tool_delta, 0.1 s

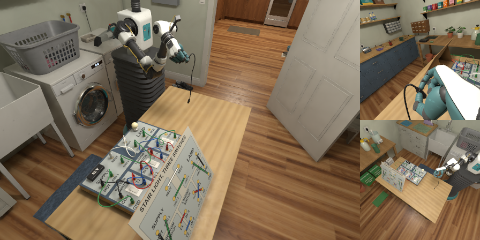R 58 452 942, 74 66 -10, -8 -6 -99, 1, tips 18 35 106, 19 57 108, 7 45 62, -10 43 56, -22 42 51. Base. Camera 830, 2 67 74, 100 -3 0

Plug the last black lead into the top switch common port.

R500500500500500500499t501509496i501491495m500499501r500500500l501499501 B500500500
